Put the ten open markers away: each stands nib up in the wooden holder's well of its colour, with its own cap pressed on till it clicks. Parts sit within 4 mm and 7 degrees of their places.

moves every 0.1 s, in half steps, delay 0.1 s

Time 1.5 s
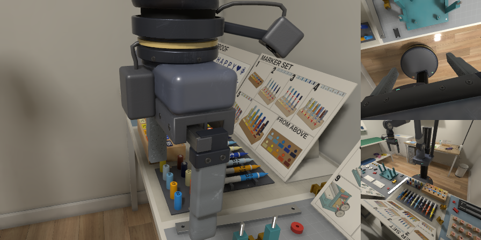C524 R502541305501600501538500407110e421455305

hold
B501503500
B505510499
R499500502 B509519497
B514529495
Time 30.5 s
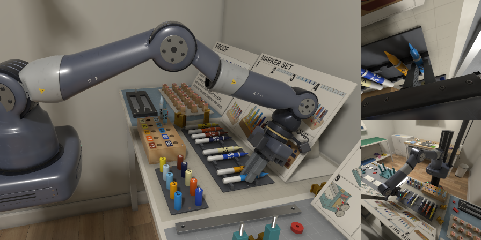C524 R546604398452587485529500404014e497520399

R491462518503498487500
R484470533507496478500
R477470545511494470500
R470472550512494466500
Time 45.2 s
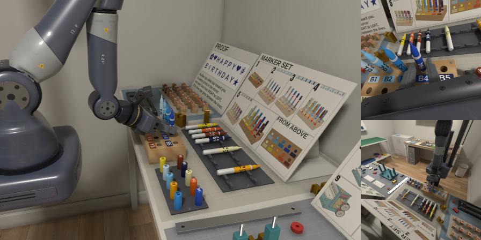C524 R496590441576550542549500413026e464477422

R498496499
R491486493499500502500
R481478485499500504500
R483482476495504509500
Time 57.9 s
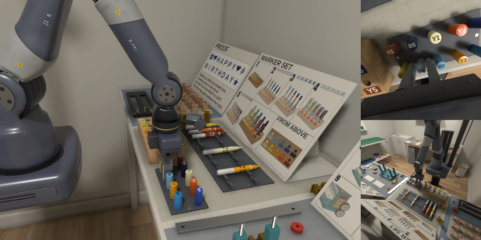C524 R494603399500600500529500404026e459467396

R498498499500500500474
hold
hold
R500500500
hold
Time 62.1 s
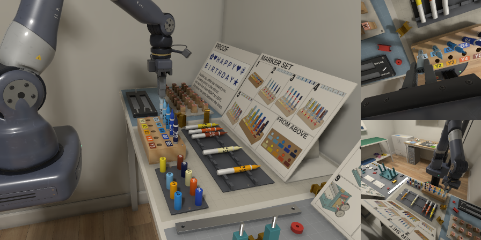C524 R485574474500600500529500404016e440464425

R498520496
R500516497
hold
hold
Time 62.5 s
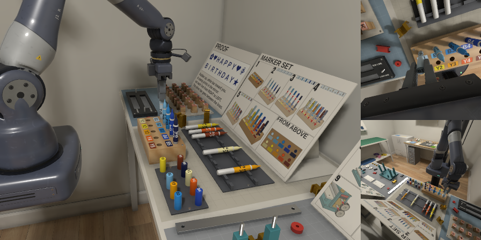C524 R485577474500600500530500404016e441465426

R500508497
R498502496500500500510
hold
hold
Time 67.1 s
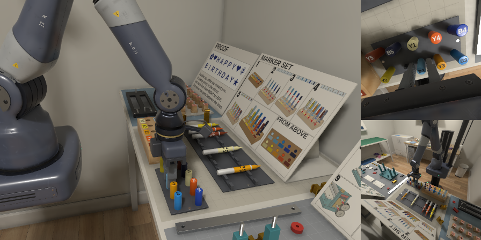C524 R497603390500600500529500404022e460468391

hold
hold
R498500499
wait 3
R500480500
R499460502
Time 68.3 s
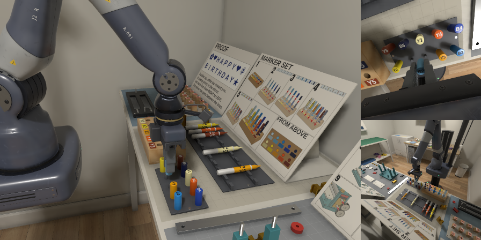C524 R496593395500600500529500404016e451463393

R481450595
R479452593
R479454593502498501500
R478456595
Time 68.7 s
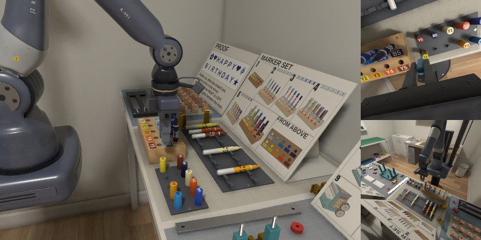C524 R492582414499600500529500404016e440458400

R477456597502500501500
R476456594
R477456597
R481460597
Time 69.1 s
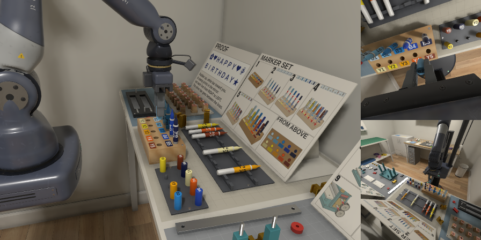C524 R486572435499600500530500405016e433457405

R498468598
R515480594501500498500
R525494574
R527504550500502497500
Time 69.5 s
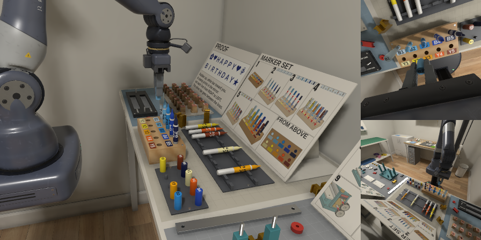C524 R485566456499600500530500405016e433458412

R517506524
R505502507501500498500
R500498497
hold
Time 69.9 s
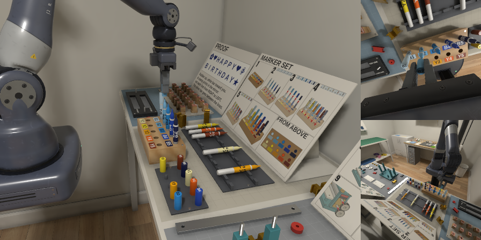C524 R489566464500600500529500404016e437460417

hold
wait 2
R501498496
hold
hold
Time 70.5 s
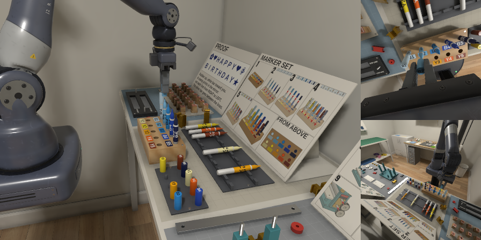C524 R489566463500600500530500404016e437460416

hold
R498514496
R498528496
R500534497
R500532500
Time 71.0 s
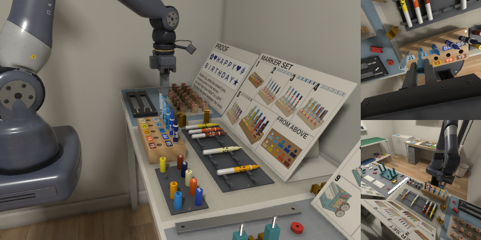C524 R489569463500600500530500404016e438461417

R498530499
R498528499
R500526497
R500518497
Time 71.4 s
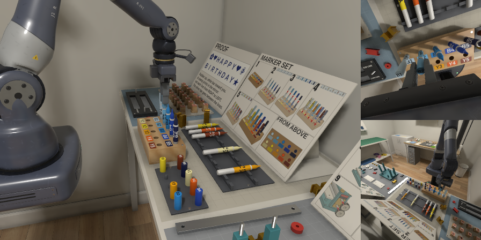C524 R489576463500600500530500404016e441463420

R498516496
hold
R498516499
hold
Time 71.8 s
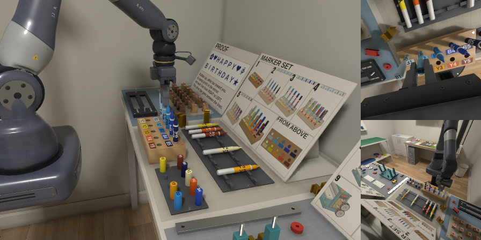C524 R489577463500600500530500404016e441463420

hold
R498508496
R498502496500500500510
hold
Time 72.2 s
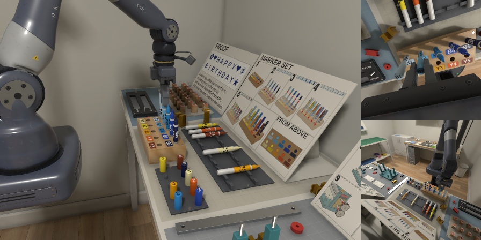C524 R489577463500600500530500404016e441463420

R498500499
hold
R501494498
R500478497
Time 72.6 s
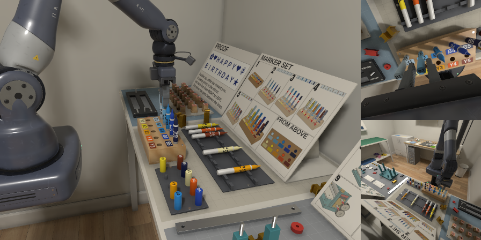C524 R489577463500600500530500404026e441463420

R500458497
R499446489
R498448473
R495462445500500503500
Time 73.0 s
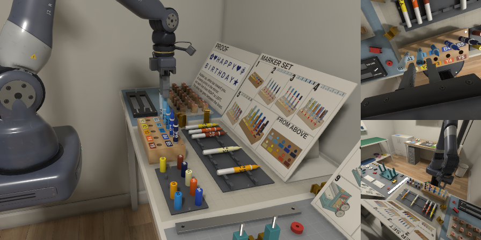C524 R489568462501600500530500404026e438461417

R494480418
R497498401500500503500
R500512398
R506522397499500502500
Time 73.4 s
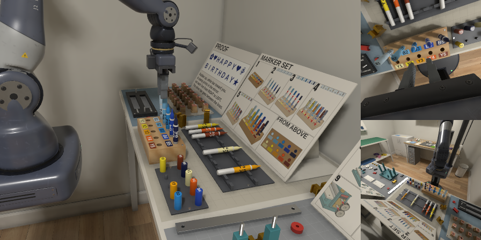C524 R488565444499600501530501404026e432457407

R509528399
R513530400499500502500
R516532403
R519534405
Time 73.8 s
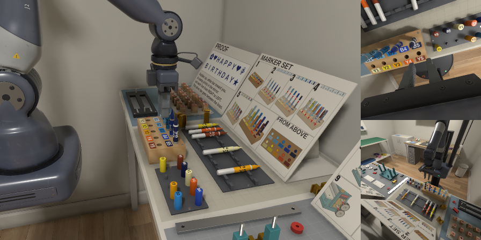C524 R491571422497600500530501404026e433456401

R522536405
R522538402
R521536407
R519538405498500499500
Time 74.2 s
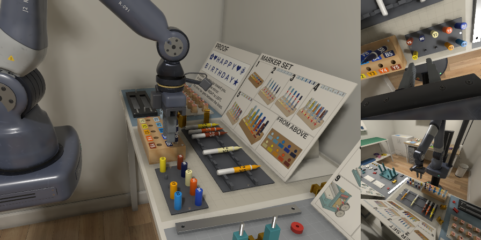C524 R496579401497600500530501404026e440458396

R521538407500500497500
R519540405
R517540411500500497500
R512534430
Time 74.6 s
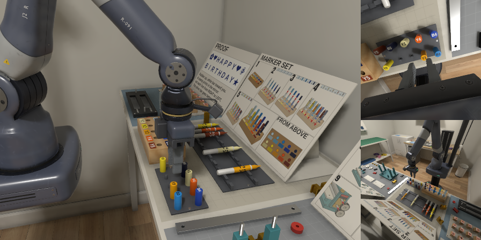C524 R500588381499600501530501404026e449462388

R512526450
R504514475498500499500
R501504493
R500500500498500499500
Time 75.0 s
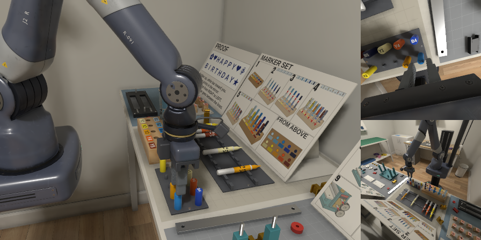C524 R502593372500600500530501404026e455465382

hold
R499502502
R500518500
R501538498
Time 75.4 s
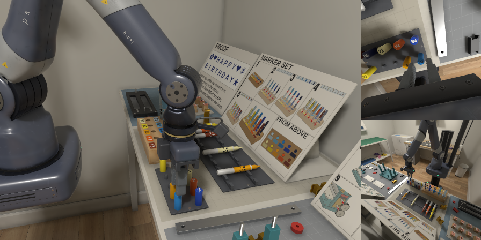C524 R503593372500600500530500404026e455465382

R501546498
R500544500
R497526500
hold
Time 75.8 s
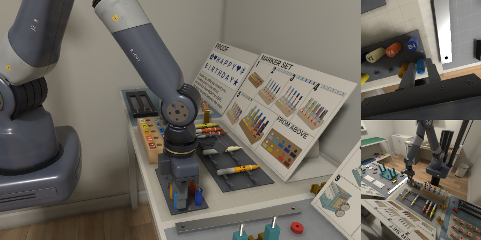C524 R503603372500600500530500404026e462470380

hold
R500498500500500500474
hold
hold
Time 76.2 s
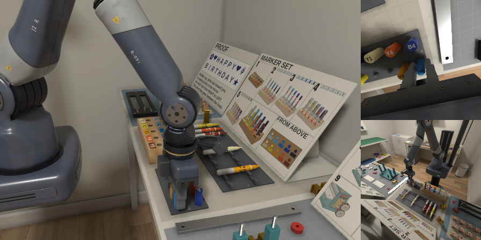C524 R503603372500600500530500404017e462470380

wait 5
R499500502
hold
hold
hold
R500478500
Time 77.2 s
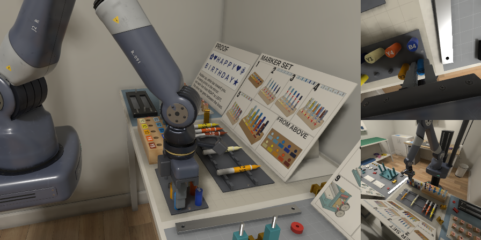C524 R503603372500600500530500404016e462470380

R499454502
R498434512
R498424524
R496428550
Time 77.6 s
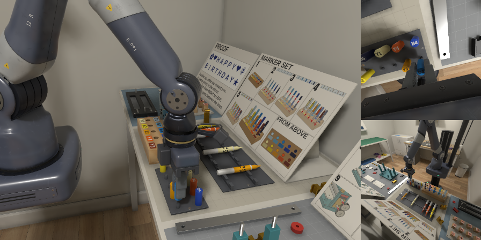C524 R503594373500600500530500404017e456466382

R490440574499502502500
R483452589
R479458593
R478462595502500501500
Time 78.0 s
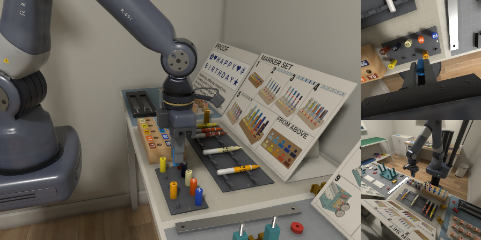C524 R500581388499600499529499404016e444459390

R478462595
R479462593
R481460595502498501500
R479460596
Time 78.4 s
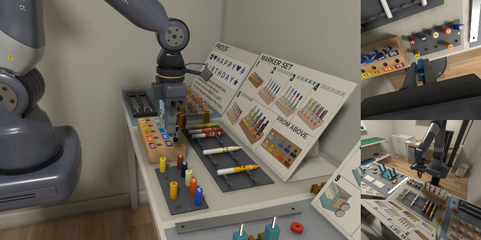C524 R495572408499600499529499404016e435456397

R479460596503500500500
R482466596
R485472598503500500500
R495490599
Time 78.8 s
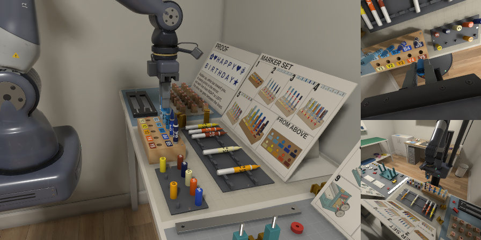C524 R491564429499600500530500404016e430455401

R506508595501500498500
R513518574
R514520550501500498500
R510514523
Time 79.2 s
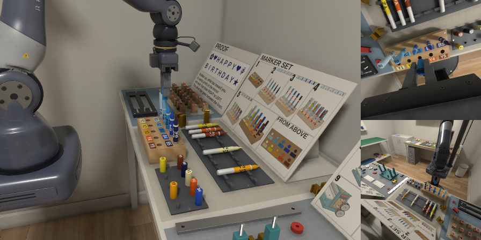C524 R491564449499600499530500405016e434458409

hold
hold
hold
hold
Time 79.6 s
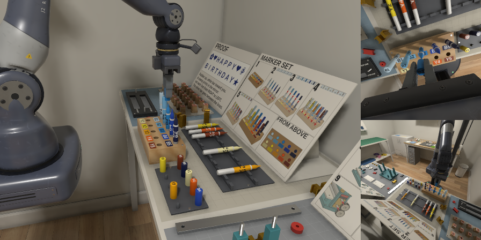C524 R492566453500600500530500405016e436459411

hold
R501500496
hold
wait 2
R500512497
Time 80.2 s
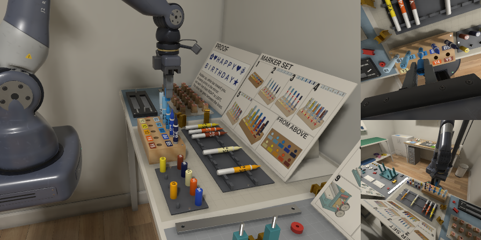C524 R492566452500600500530500405016e437459411

R500526497
R500532497
R500532500
R498532499
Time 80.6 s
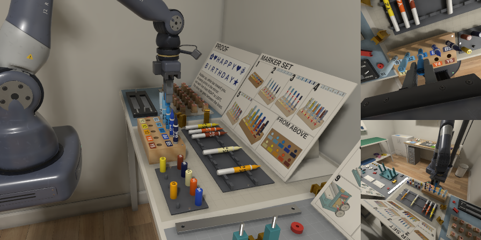C524 R492571452500600500530500405016e439460413

R498528499
R500524497
R501518498
R498514499
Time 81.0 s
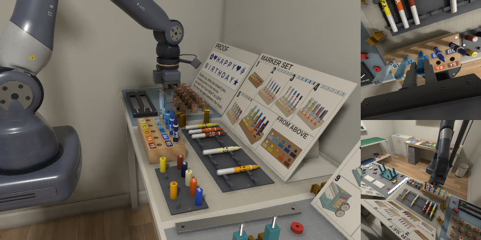C524 R492577452500600500530500405016e442462415

hold
hold
hold
R500506497
R500500497500500500510
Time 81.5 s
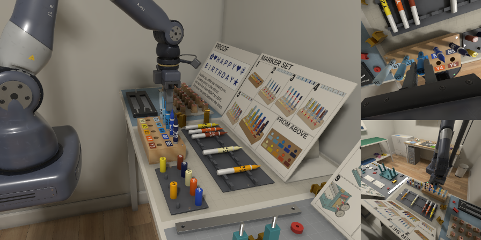C524 R492577452500600500530500405016e442462415

hold
R498498499
hold
R498494499
